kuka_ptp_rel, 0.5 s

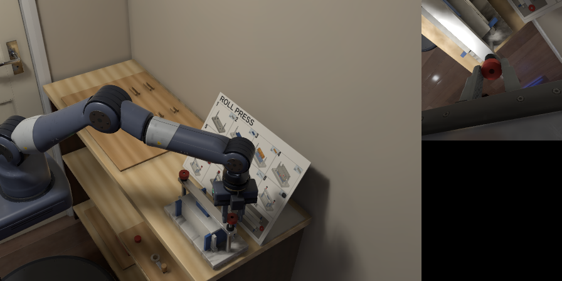R joints 55 64 30 0 86 -115, 431 -532 171, 1 0 -100, 86 -51 1, 31. Torso joints 563. Base. Camera -165 -1126 1122, 50 59 -63, 78 -62 4

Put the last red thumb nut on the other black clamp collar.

PTP_REL {A1 -0.05, A2 -0.45, A3 0.96, A4 0.00, A5 -0.50, A6 0.04}
GRIP(0.5)
